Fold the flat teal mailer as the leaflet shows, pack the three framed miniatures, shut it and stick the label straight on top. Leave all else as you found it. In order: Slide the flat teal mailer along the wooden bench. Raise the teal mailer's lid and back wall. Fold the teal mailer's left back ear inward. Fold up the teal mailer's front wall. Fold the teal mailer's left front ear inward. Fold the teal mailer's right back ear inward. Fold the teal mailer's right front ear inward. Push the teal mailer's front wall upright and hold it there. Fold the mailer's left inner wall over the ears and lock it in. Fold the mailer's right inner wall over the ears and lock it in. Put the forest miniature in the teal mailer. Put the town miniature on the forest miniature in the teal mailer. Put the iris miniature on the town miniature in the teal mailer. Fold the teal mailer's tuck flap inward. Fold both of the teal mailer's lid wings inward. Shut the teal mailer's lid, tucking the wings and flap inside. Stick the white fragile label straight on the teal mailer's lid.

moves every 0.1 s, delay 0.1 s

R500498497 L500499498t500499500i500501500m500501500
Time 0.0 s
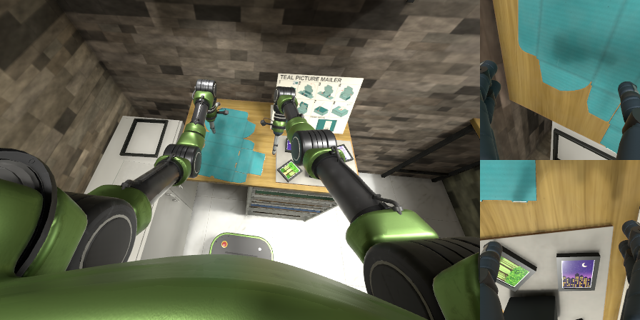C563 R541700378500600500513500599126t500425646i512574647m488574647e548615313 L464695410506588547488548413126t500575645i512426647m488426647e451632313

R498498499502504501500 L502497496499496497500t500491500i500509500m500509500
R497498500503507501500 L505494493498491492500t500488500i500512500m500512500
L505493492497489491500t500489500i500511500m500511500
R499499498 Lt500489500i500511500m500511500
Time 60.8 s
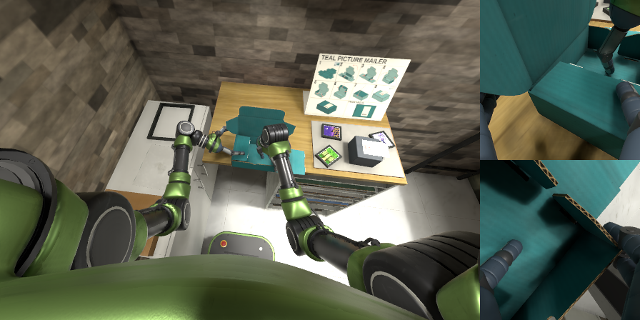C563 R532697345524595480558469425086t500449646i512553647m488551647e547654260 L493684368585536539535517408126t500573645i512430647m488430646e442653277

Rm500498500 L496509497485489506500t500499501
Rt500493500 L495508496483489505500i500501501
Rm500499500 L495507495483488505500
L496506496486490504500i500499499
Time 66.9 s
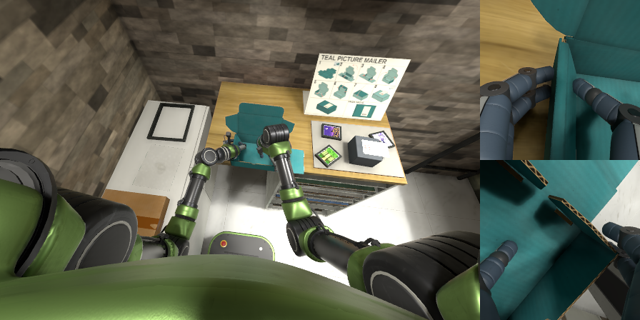C563 R532697345524595481558470425092t500444645i512553647m488553647e547654260 L491696371519564574598488485015t500518643i512487645m488486645e442657249

Rt500494500
Lm500520491
Rt500495500
hold
L501497499500500499500
L500496500500500497500
Rt500496500 L500495500500501496500
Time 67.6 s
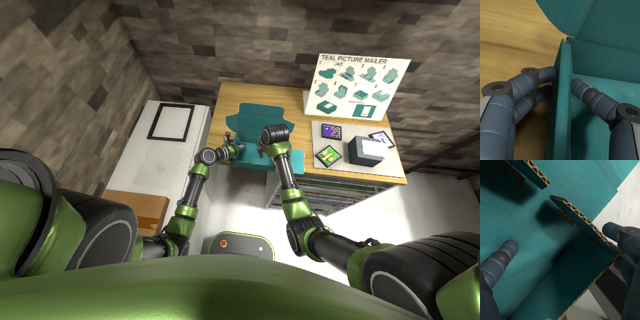C563 R532697345524595481558470425091t500444646i512553647m488553647e547654260 L491696371520564574598486485014t500518643i512489645m488487646e442657249

L500494501500501495500
L500494501
hold
Rt500496499
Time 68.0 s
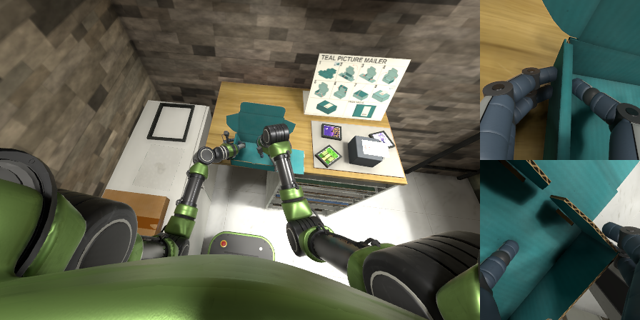C563 R532696346524595481558470424091t500445646i512553647m488553647e547654260 L491695372524563574597482484014t500519643i512490645m488487645e442657249

Rm500500499 L500497500500500499500
Rt500497499
Rt500497500
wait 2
Rt500498501 L500499499500500502500t500490497i500507497m500510496
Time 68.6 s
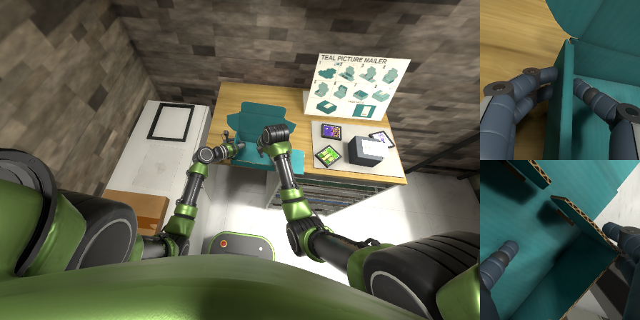C563 R532696346524595481558471424091t500445645i512553647m488553646e547654260 L491694372524563574597482484013t500519643i512490645m488487645e442657249

L500501499501500504500t500499500i500500501m500501500
L501502499501500505500t500501500i500499500m500498500
Rt500498501m500500501 L501502498501500506500t500502500i500498500m500497500
Rt500499501 L501504497501500507500t500503500i500497499m500497500
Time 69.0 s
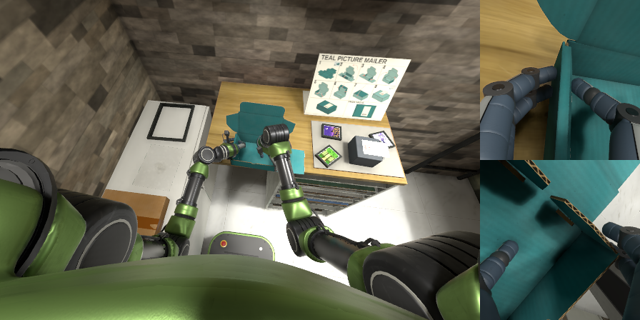C563 R532697345524595481558470424091t500444645i512553647m488553646e547654260 L491694372522563574597485483017t500520644i512488646m488485646e442657249

L501506497501500507500t500499500i500502499m500501500
Rt500500501 L502509497501500507500t500505500i500492499m500493500
L503510497500500507500t500507500i500489500m500493500
L503512496500500507500t500508501i500488501m500493501
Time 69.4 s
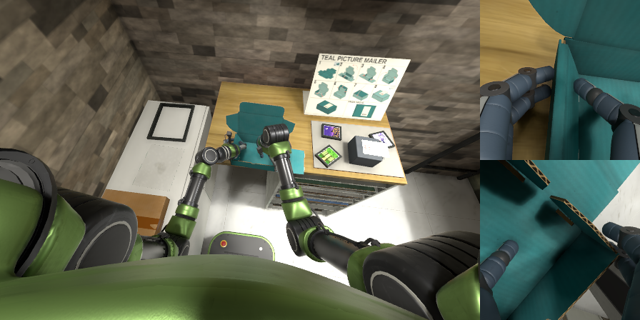C563 R532697346524595481558470424092t500444646i512553647m488554647e547654260 L491695372518564575598493483023t500524644i512485646m488483646e442657249

L503511497501500506500t500504501i500501501m500504500
L501508498t500502501i500503501m500504500
Rt500501500m500499500 Lm500505500
L498502501i500505500m500504500
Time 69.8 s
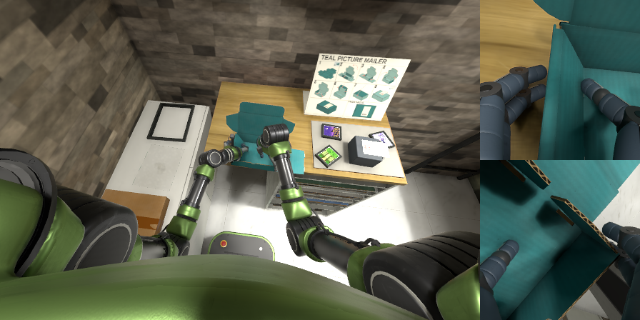C563 R531697346524595481558470424091t500445646i512553647m488554647e547654260 L492699371513564576599499483035t500532645i512479647m488481646e442657249

L498501502i500505500m500504500
Rm500498500 L497501502i500505500m500505500
L497500502i500505500m500499500
L498499502500500499500i500505500m500499500
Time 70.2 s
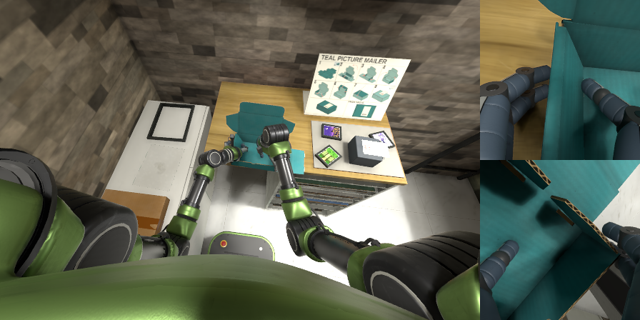C563 R532697346524595481558470424091t500445645i512553647m488554647e547654260 L492699371513564576599500483031t500532645i512484647m488484646e442657249

Rt500502501 L498498503500500497500i500505500
L499497503500500495500t500495499i500503499m500504499
Rm500499500 L499497503500500494500t500484496i500509496m500511496
Rt500503501 L499496502500500493500t500474492i500516492m500518493
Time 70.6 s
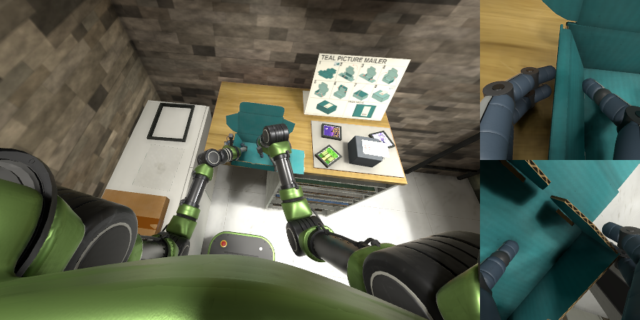C563 R531697346524595481558470424091t500445645i512553647m488553647e547654260 L491699372515564575599497483030t500533646i512488647m488484646e442657250

L499496502500500494500t500475491i500518491m500517492
Lt500478492i500520491m500519492
Rm500498500
L500496500500500499500i500519491m500519492
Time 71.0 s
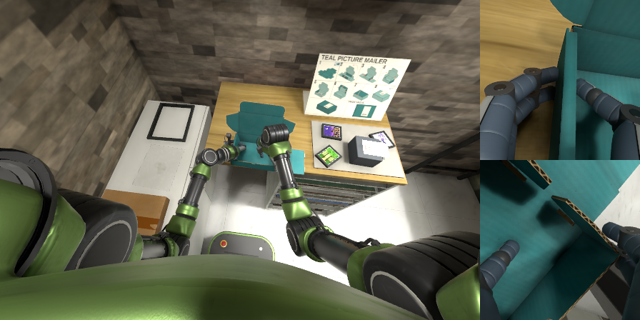C563 R532697346524595481558470424090t500446646i512553647m488554646e547654260 L491699372519564575598491484010t500519643i512493644m488492644e442657250

Rm500497500 Lt500485494i500517492m500518492
Lt500486494i500517492m500518492
Lt500485494
Rm500496500 L502499499502500501500t500489496i500511495m500512495
L503502498503501504500t500493498i500509496m500509496
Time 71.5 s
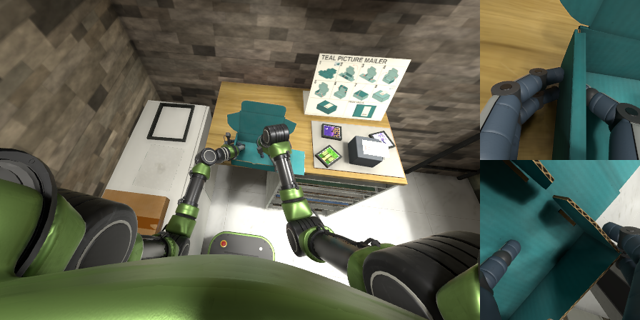C563 R532697346524595481558471424090t500447646i512553647m488554646e547654260 L490699372519564575598490484004t500517642i512497644m488495644e442657250

Rt500500501 L504506498504501507500t500495499i500508497m500508497
L505509497505501508500t500497499i500507497
Rm500496501 L505512497505501509500t500498499i500506497m500507497
L505515497505500510500t500498500m500506498
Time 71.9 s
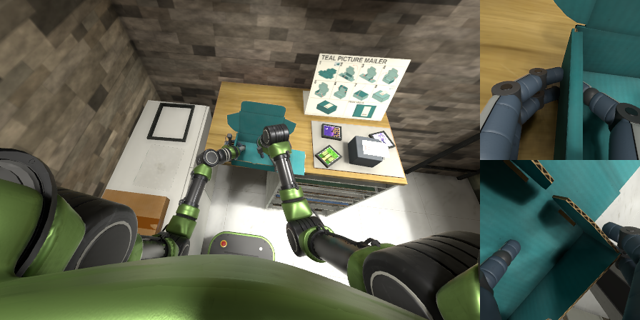C563 R532697346524595481558470424089t500447646i512553647m488553646e547654260 L491700373516562577598496483005t500518643i512496645m488495644e442657250

Rt500499500 L505517496506500509500t500497499i500504498m500503499
hold
Rm500498500 Lt500496499i500505498
Rt500498499m500499500 Li500505499
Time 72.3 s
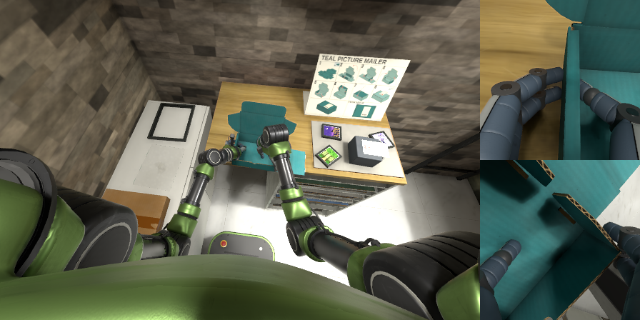C563 R532697346525595481558470424088t500447646i512553647m488551647e547654261 L491700373513562577598505480006t500519643i512496645m488496644e443657252

hold
hold
R502501497t500495500i500503500m500503500 L506512497504498500500t500494499i500507497m500504499
R501495496t500491500i500505500m500506500 L506507498502498498500t500486495i500513494m500510496
R501490496497499499500t500491501m500507500 L506503499500498497500t500480491i500517491m500515493
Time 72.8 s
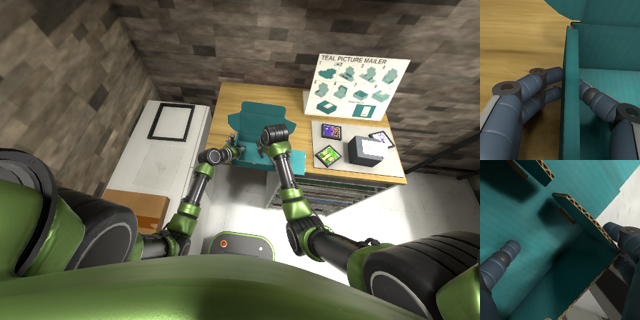C563 R532697346525595480558469424091t500445645i512554647m488553647e547654261 L491700373513563576598504480005t500518643i512496646m488496644e443657252

R501483496t500492500 L506499499500499496500i500518490
R501467496501500501500t500499500m500502500 L503498495500498498500t500480491i500518491m500516492
R502454494504500502500t500505500i500496500m500496500 L500498491501498499500
R508454490507497501500t500513500i500488500m500489500 L498498486501497500500t500482492i500516492m500514493
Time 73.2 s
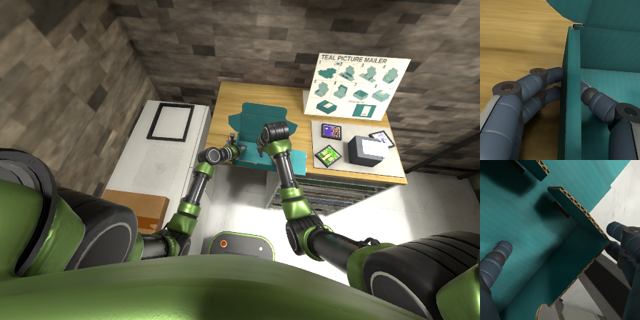C563 R532692344525594479558468425103t500437645i512557647m488558647e546654260 L492699372515564575598500480004t500517643i512497645m488497645e442657251

R517464487509493498500t500513500i500488500m500489500 L498498485501497500500t500489496i500510495m500509496
R525479486510488495500t500512500i500488500m500489500 Lt500496499i500504499m500503499
R531489486511484494500t500512500i500490500m500489500 L499499494500499500500t500501500i500499500m500499500
R534496486512482493500t500504500i500497500m500497500 L500499498t500501500i500498500m500498500
